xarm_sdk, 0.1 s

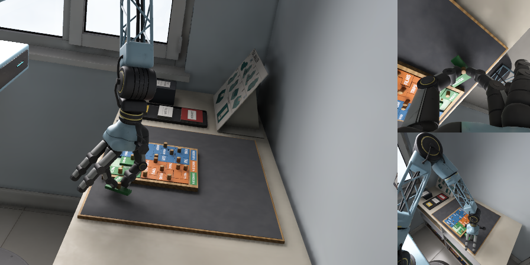R 523 -98 65, -6 -4 -100, -86 -50 7, 9, tips 0 -17 176, 30 115 165, 0 15 178, -30 114 166. Base. Camera 622 -1199 706, 8 92 -39, 99 -2 15
arm.set_servo_cartesian([522.5, -97.7, 64.9, 175.8, -0.1, -59.9])
arm.set_gripper_position(48)
arm.move_thumb(0.0, -17.2, 175.6)
arm.move_index(30.3, 114.9, 165.1)
arm.move_middle(0.0, 14.6, 178.0)
arm.move_ring(-30.3, 113.8, 166.0)
base.move(0.0, 0.0, 0.0)

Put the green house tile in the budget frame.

arm.set_servo_cartesian([520.9, -71.4, 85.4, 175.8, -0.1, -56.5])
arm.set_gripper_position(0)
arm.move_thumb(0.0, -14.3, 175.0)
arm.move_index(30.3, 111.8, 167.2)
arm.move_middle(0.0, 9.5, 176.8)
arm.move_ring(-30.3, 112.3, 166.8)
base.move(0.1, 0.0, 0.0)
